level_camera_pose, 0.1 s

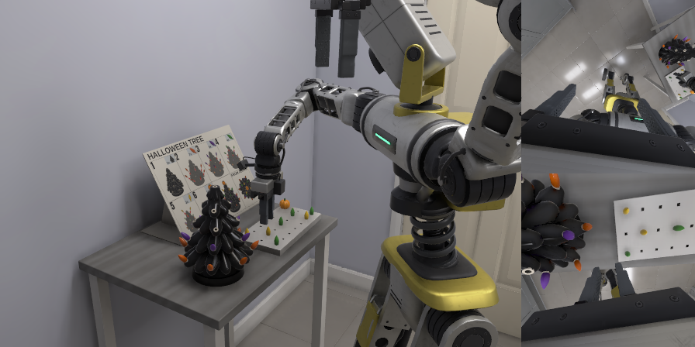R 15 542 1169, -2 100 1, 41 0 91, 26. L 104 78 691, 0 100 0, -14 0 99, 110. Base. Camera 669, 0 34 94, 100 0 0
R504636542498600501541500591026 L526520423500600500486500599110 B500500500

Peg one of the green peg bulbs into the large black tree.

R509642550507600496546500589026
